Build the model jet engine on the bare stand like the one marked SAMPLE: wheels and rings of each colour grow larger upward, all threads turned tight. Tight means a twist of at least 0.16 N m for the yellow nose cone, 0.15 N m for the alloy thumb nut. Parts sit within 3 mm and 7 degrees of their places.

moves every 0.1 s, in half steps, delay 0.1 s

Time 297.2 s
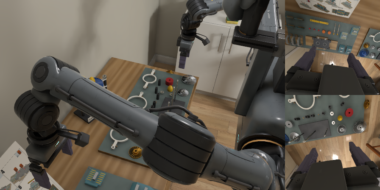C543 R557692518500600500533500594094e628605524 L448656346500600500534500594094e516589314

hold
R500496500 L500496500
R500488500e500488500 L500488500e500488500
R500478500e500476500 L500478500e501476498
R500468500e499466502 L500468500e499466497
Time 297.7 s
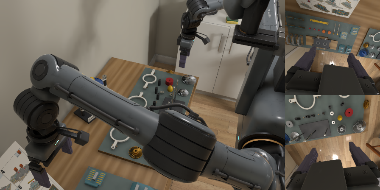C543 R557690518500600500533500594094e628604524 L448654346500600500534500594094e516588315

R500460500e500460500 L500460500e500460500
R500450500e501456498 L500450500e501456504
R500448500e501456496 L500448500e502456507
R500458500e501460498 L500458500e501460503
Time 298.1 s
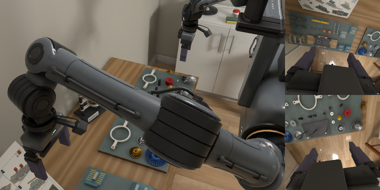C543 R557680518500600500533500594094e629595524 L448644346500600500533500594094e516579315

R500464500e500462500 L500464500e500462500
R500462500e500462500 L500462500e500462500
R500462500e500462500 L500462500e500462500
R500464500e499462502 L500464500e498462499
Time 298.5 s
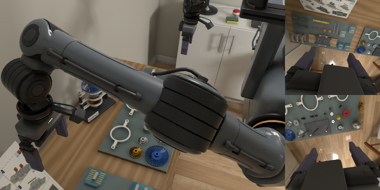C543 R557671518500600500533500594094e629586524 L448635346500600500533500594094e517570315

R500458500e500460500 L500458500e499460502
R500460500e500460500 L500460500e499460502
R500462500e500460500 L500462500e500462500
R500462500e500462500 L500462500e500462500
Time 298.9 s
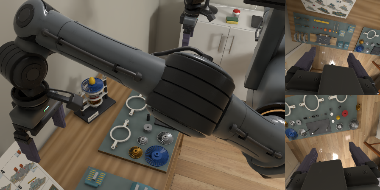C543 R557663518500600500533500594094e629578524 L448627345500600500534500594094e517561315

R500464500e499464502 L500464500e498462499
R500464500e499462502 L500462500e498462499
R500462500e500460500 L500462500e500460500
R500460500e500460500 L500462500e500460500
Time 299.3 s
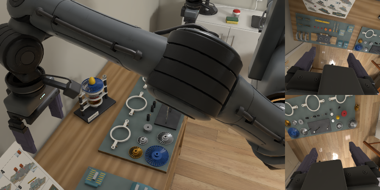C543 R557654518500600500533500594094e629569524 L448618346500600500534500594094e517553315

R500460500e500460500 L500460500e500460500
R500464500e499462502 L500462500e499462497
R500472500e497464503 L500472500e498464493
R500484500e497478501 L500484500e497478495
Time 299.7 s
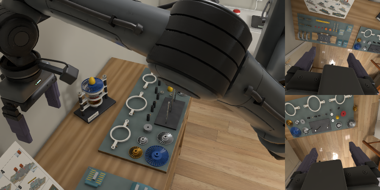C543 R557646518500600500533500594094e629560524 L448610346500600500533500594094e517544315

Le498494499
hold
hold
hold
L500500500
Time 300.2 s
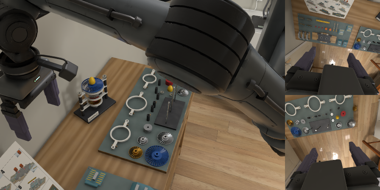C543 R557645518500600500533500594094e628557524 L448608346500600500534500594094e516541314

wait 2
R503502505499504502500
R506506508497506501500
R508508509497508503500e516512503
R509512511496510505500e522516505
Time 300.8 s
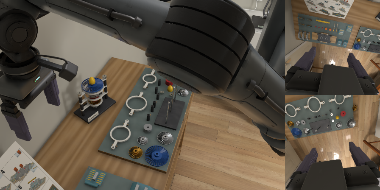C543 R558645519499600499536501593094e630559525 L448608346500600500534500594094e516541314

R513518513494512504500e525526508
R510522514492514504500e525528508
R511526512490516505500e527534509
R510530508489518507500e530544510
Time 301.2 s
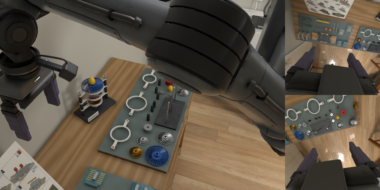C543 R560649522496600495544506590094e635564526 L448609346500600500534500594094e516541314

R509538503489518507500
R504544499487516506500
R499546491485514506500e513558511
R495552484484514503500e513562513
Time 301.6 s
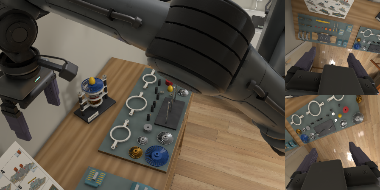C543 R562657523489599487555517582094e641575528 L448608346500600500534500594094e516541314

R489556475484512503500e503566511
R482556467484510505500e497572509
R473558455482508504500e486570510
R465556446482504503500
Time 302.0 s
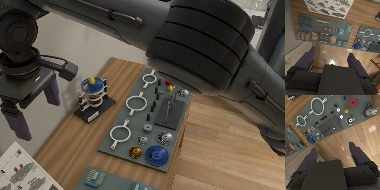C543 R559670517484596475561529573094e642590531 L448608346500600500533500594094e516541314

R463554441485500499500
R459552434487498500500e453564508
R454546430489496501500e448544506
R454538430494492500500e437536505
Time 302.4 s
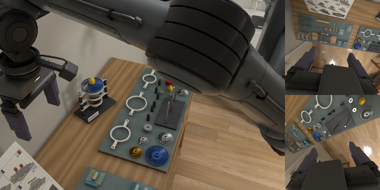C543 R551682504484592464562538569094e634605533 L448608345500600500534500594094e516541314

R456536429497488497500e428536501
R458532429499488497500e425528498
R461528434501486496500e425516496
R466524444506484496500e422502495
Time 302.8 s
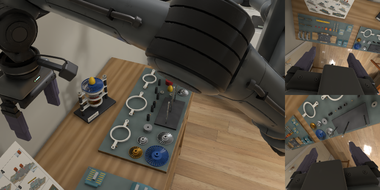C543 R540690488488591460557540572094e619613533 L448608345500600500533500594094e516541314

R469520454509484497500e420492493
R472518463513486498500e425486490
R476516471515486499500e430482488
R478512482518486497500e431474486
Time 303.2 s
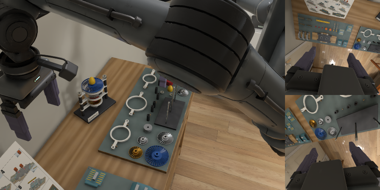C543 R533695477495594465549533581094e601612532 L448608346500600500534500594094e516541314

R481508494518488497500e438472484
R482506503519490500500e446466484
R484506510519490500500e449466483
R484502516519492500500e455468483
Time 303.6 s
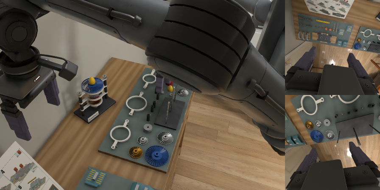C543 R528697475499598478541520589094e587605528 L448608346500600500534500594094e516541314

R486498518519494500500e461464485
R489498522517494499500e469468486 Le501502503
R491496520515494501500e478476489
R488496517512496502500e480474489
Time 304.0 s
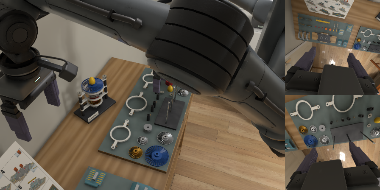C543 R526698480501600492536507593094e579598525 L448609345500600500533500594094e516541315

R494500513508498501500e486484491
R495498509506498500500e488488492
R500498506
R499498502502500501500
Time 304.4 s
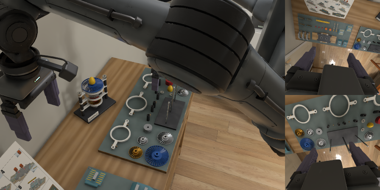C543 R524697483500600499533501594094e575594523 L448609346500600500534500594094e516541314

R500500500
hold
hold
B498499500
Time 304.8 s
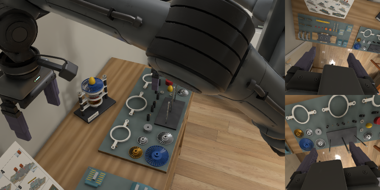C543 R524697483500600500533500594094e575594523 L448608346500600500534500594094e516541314

B490494499
B477485497
B465478496
B459475495
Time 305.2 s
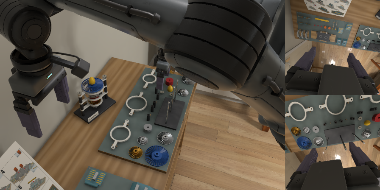C543 R532697485500600500534500594094e581594524 L456608348500600500534500594094e522541316

B461476496
B468480497
B481487498
hold
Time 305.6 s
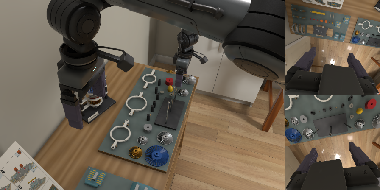C543 R552697490500600500535500594094e602594529 L474609354500600500535500594094e540541321

hold
hold
hold
hold
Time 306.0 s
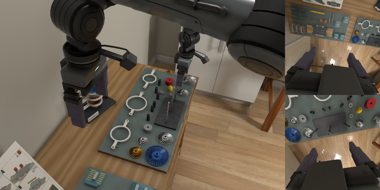C543 R552697490500600500535500594094e604594529 L474608354500600500535500594094e542541322

R487512489503500505464
R470524477506502513500
R449532458508504520500
R433532442510504527500
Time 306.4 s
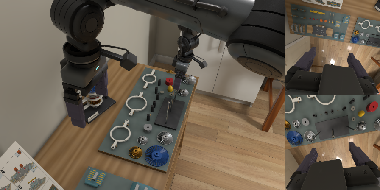C543 R547700487493600503536499593094e601595528 L474608354500600500535500594094e542541322

R425532433513504530500e436530451
R426534431513504532500e435534441
R430544433513504532500e449562445
R435558441513506532500e468596449
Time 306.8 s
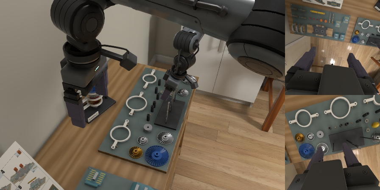C543 R531708472472595513539499592058e588602517 L474608354500600500535500594094e542541322

R442572453513506532500e489612456
R448580466513504532500e507612460
R458588480513504532500e516598465
R468586494513504530500
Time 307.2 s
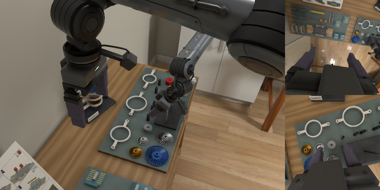C543 R518725463452585523543500590058e584625507 L474608354500600500535500594094e542541322

R478566503510504522500
R485542506506502515500
R494522504504500508500
R500508500
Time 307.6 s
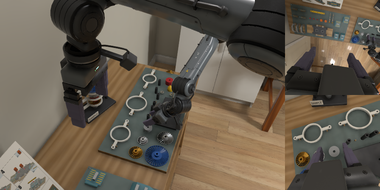C543 R513738463441575530546500589058e584636499 L474608354500600500535500594094e542541322

hold
hold
R499522502
R495544503
R496550501e507532479
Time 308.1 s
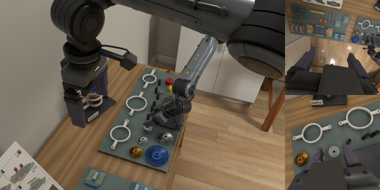C543 R513738463441575530545500589058e583637498 L474608354500600500535500594094e542541322

R497546501
R499538502
R498526499
R498512499
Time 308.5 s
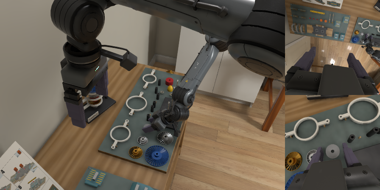C543 R512750463441575530545500589058e584643493 L474608354500600500535500594094e542541322

R502504501
hold
hold
R500500500499500502460
R500500500500500500460
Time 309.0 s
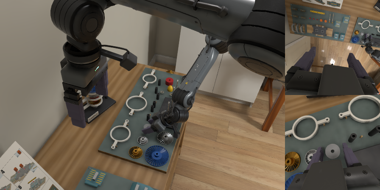C543 R512752463441575530545500589058e585644492 L474608354500600500535500594094e542541322

R500500500500500500460
hold
R500500500500500500460
R500500500500500500490
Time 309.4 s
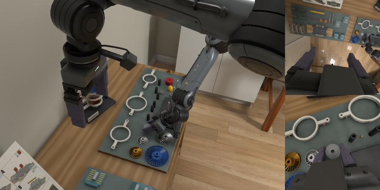C543 R512752463440574530545500589041e585644492 L474608354500600500535500594094e542541322

R500498500500500500490
R500484500500500500490
R500464500
R499442502500498500500e499468534
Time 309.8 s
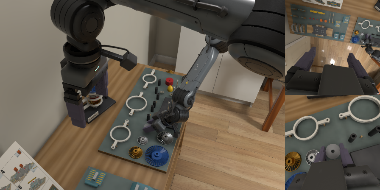C543 R512750463440574530545500589040e585643493 L474608354500600500535500594094e542541322

R501424503500496500500e501458542
R501412503500496500500e507458549
R504406506501496498500e513462549
R509404511500496500500e519462551
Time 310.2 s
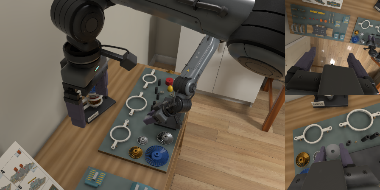C543 R513734463440575528543501590040e586635502 L474608354500600500535500594094e542541322

R515406518500496500500e525462552
R530416529502496501500e536464556
R541428541502496501500e546464559
R553448556500496500500e556458565
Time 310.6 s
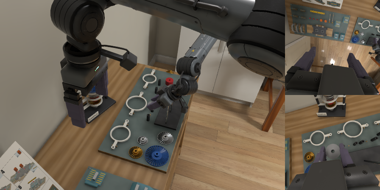C543 R517714467439574526540500592040e592627514 L474608354500600500535500594094e542541322

R563464565500494500500e570452567
R567472566e578452564
R565474564500496500500e584454557
R561476558500496500500e586460547
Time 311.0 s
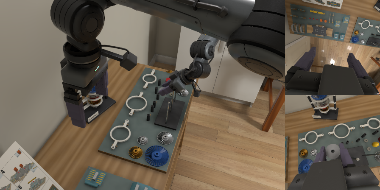C543 R531704481438574524536500593040e607616529 L474608354500600500535500594094e542541322

R553480551500496500500
R533496534500496500500
R515514518
R504514506
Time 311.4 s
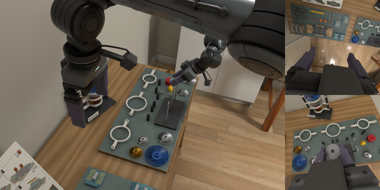C543 R542700492437574522534500594040e624610537 L474608354500600500535500594094e542541322

hold
hold
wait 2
R501504498
R501508498501500498500
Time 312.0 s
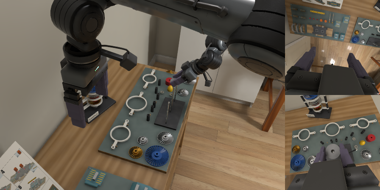C543 R542702492437574522533500594040e625610537 L474608354500600500535500594094e542541322

R501510498
R500510500
R502510501
R500508500
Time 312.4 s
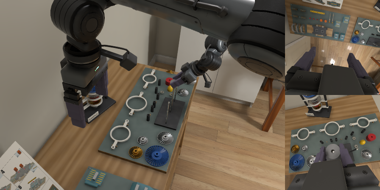C543 R542704492438575523533499594040e624611536 L474608354500600500535500594094e542541322

R500506500
hold
hold
R500520500
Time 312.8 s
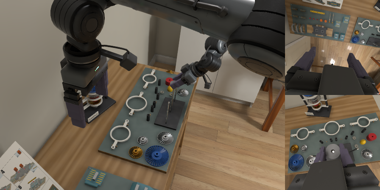C543 R542706492438575522533500594040e623612536 L474608354500600500535500594094e542541322

R500544500
R500564500
R500574500e486542485
R500580500e489552482
